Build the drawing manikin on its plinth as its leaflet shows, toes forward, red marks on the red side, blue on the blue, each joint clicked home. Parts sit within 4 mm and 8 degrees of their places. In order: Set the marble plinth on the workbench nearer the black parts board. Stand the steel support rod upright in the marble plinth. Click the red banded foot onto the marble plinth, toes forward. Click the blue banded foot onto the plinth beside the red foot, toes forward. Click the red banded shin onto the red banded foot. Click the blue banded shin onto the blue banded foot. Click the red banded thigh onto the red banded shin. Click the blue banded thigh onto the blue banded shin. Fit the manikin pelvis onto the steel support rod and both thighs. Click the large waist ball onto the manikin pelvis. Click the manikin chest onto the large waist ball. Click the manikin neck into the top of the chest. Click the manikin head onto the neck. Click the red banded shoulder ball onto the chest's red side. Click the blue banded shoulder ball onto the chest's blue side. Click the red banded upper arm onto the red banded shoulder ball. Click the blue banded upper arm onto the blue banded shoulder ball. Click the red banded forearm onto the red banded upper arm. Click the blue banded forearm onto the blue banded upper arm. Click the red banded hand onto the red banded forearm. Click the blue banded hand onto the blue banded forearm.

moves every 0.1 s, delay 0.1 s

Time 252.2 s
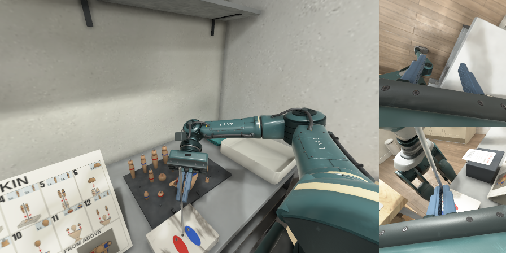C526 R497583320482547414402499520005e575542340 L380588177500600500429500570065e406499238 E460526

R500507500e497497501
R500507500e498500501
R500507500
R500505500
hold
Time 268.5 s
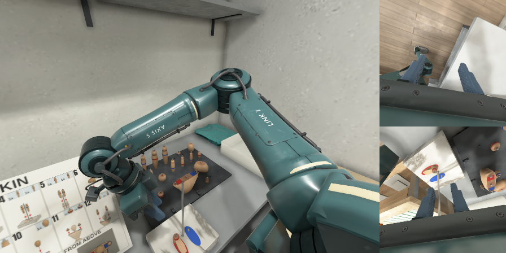C526 R484589321540590513469500595031e527518341 L380588177500600500429500570065e406499238 E460526

R509487532500519500500
R510491534501518500500
R510495534501518499500
R510497535500518499500
R509500536500518500500
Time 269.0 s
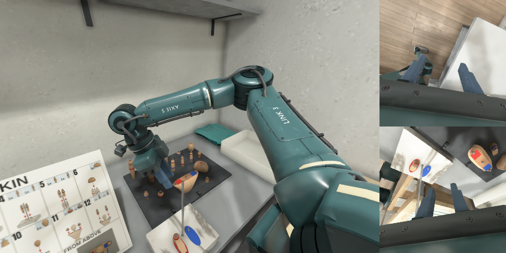C526 R489582338543590498505500600031e539517343 L380588177500600500429500570065e406499238 E460526

R509504535501518500500
R509507534501518500500
R508510532500518500500
R508515530500518500500
R507519528501518500500e499509502
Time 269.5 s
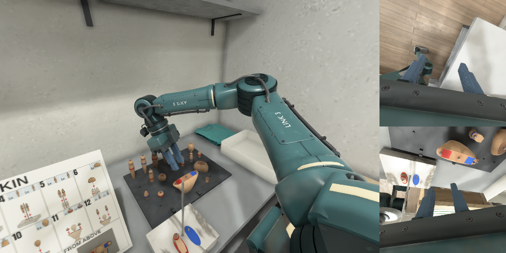C526 R494584357539590483539500592031e543522344 L380588177500600500429500570065e406499238 E460526

R506522526501518500500
R505526524501518500500
R505530523501518500500
R505531522500518500500
R504530521500517501500
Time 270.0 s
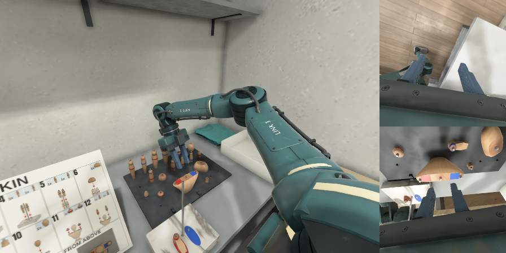C526 R498599373530590470571500571031e539533346 L380588177500600500429500570065e406499238 E460526

R504528520501515500500
R503522515501512500500
R502515510501509500500
R500507505
hold
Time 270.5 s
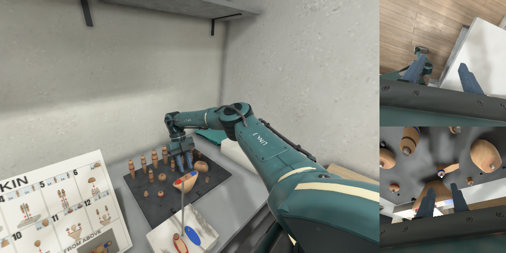C526 R500611381522590464585500553031e535540347 L380588177500600500429500570065e406499238 E460526

R500500500
hold
hold
hold
R501506498500502500482
R502512497500504500500
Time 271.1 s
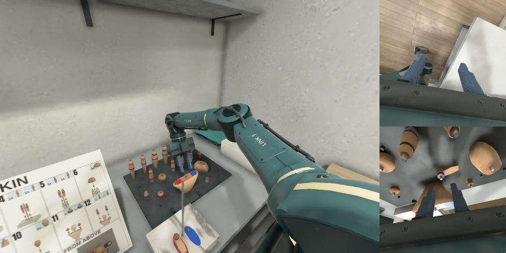C526 R500611381522591464585500552031e535541347 L380588177500600500429500570065e406499238 E460526

R502517497500504500500
R501516498
R500511499
hold
R500501500
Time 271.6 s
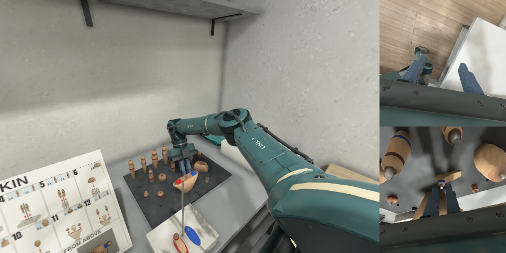C526 R500618380521591463588500548013e535544347 L380588177500600500429500570065e406499238 E460526

R500501500500500500487
hold
hold
hold
hold
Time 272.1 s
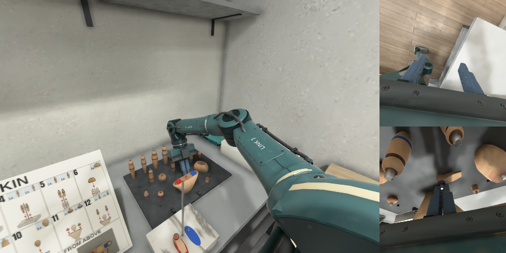C526 R500618380520591463588500548004e535544347 L380588177500600500429500570065e406499238 E460526

hold
R500491500
R500478500
R500465496500503500500
R500458491500507500500
R500460486500511500500e521475499
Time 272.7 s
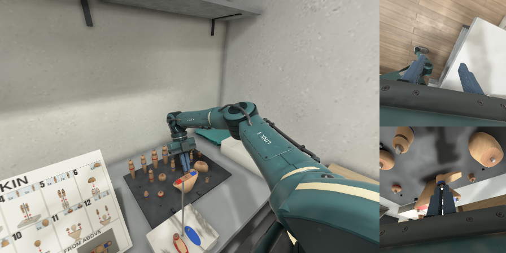C526 R500607379519591463589500545004e538539347 L380588177500600500429500570065e406499238 E460526

R500467481499515500500
R500472477499517500500
R500473475500518500500
R500473474500519500500
R500474474499519500500
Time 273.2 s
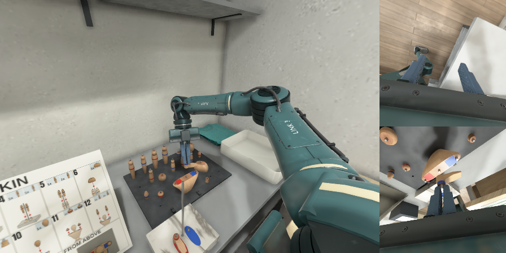C526 R500590367507591459599500517004e553529345 L380588177500600500429500570065e406499238 E460526

R500477474499519500500
R500481473499519500500
R500486470499519500500
R500493469500519500500
R501504470500519499500e526503490
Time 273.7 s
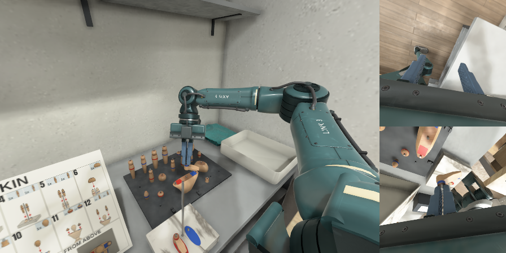C526 R500580352491591459598501481004e570526340 L380588177500600500429500570065e406499238 E460526

R501512470499519500500e524506490
R500518472499519500500e523513491
R500522473500519500500e523519491
R501524474500519500500
R501524475500519500500
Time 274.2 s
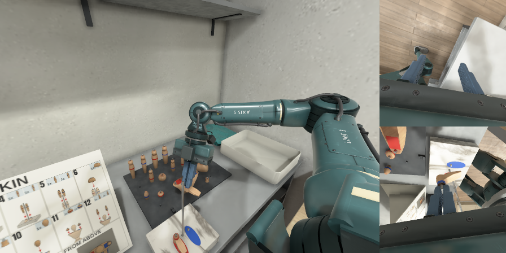C526 R500590334476591465583500444004e585533334 L380588177500600500429500570065e406499238 E460526

R500525476500518500500
R500524478500517500500
R501522482500514500500
R501520487500510500500
R501520493499505500500
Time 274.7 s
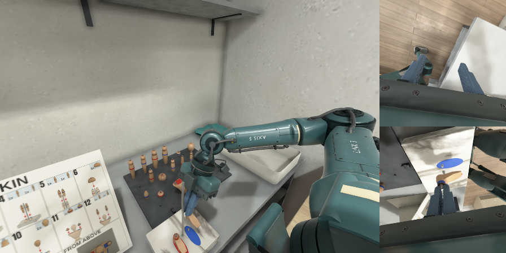C526 R500601324467591473565501424004e591538330 L380588177500600500429500570065e406498238 E460526

R500519497500502500500e499507502
R500512500
R501504500
R500500500500500500500
R500500500
